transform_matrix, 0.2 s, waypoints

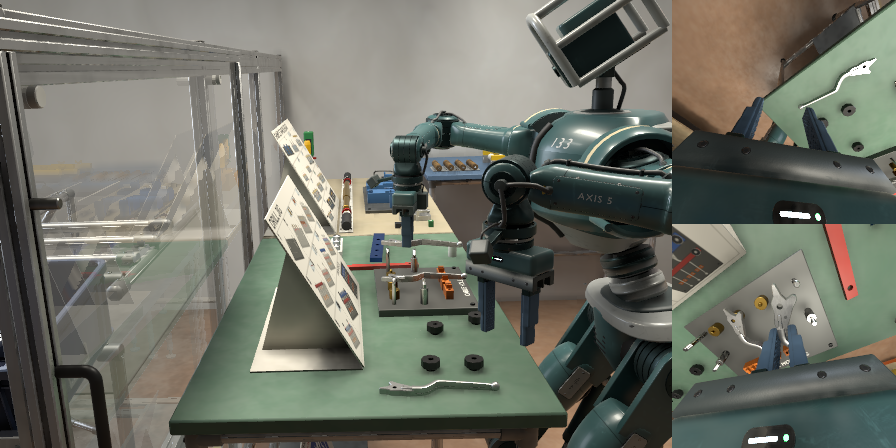R 383 -173 104, 0 0 -100, -27 -96 0, 12. L 297 402 134, -1 0 -100, 63 -77 0, 56. Base. Camera 505 1224 493, 3 -97 -24, -100 -2 -4
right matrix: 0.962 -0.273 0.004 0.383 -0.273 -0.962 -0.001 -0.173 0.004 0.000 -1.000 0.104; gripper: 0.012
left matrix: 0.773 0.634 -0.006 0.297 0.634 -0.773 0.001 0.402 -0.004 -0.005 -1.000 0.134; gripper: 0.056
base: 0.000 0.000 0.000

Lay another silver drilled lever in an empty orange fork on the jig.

right matrix: 0.989 -0.146 0.009 0.385 -0.146 -0.989 0.006 -0.149 0.008 -0.007 -1.000 0.089; gripper: 0.000
left matrix: 0.773 0.634 -0.006 0.297 0.634 -0.773 0.001 0.402 -0.004 -0.004 -1.000 0.134
